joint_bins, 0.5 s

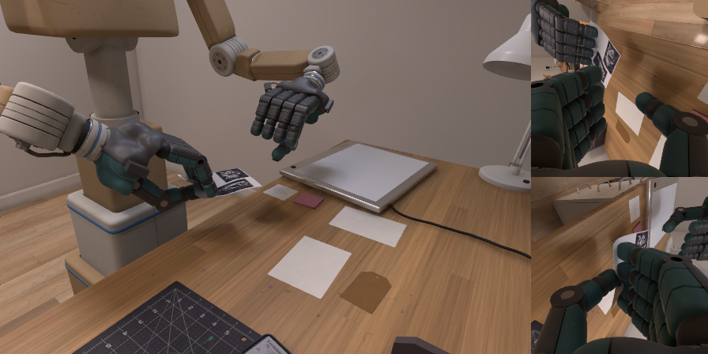R joints -5 10 98 62 -76 -76, 426 -103 131, 28 77 -57, 19 54 82, 0, tips 0 -13 181, 43 7 184, 14 7 184, -14 7 184, -43 7 184. L joints 11 16 85 72 -89 -74, 464 118 168, 4 -82 -57, -17 55 -81, 45, tips 0 37 181, 43 -34 183, 14 -34 183, -14 -34 183, -43 -34 183. Torso joints 662. Camera 860 -484 405, -53 74 -41, 81 59 3

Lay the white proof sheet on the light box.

166 127 92 132 92 105 0 128 128 128 128 128 128 128 128 128 128 128 128 128 128 128 142 114 110 116 111 85 74 128 128 128 128 128 128 128 128 128 128 128 128 128 128 128 128
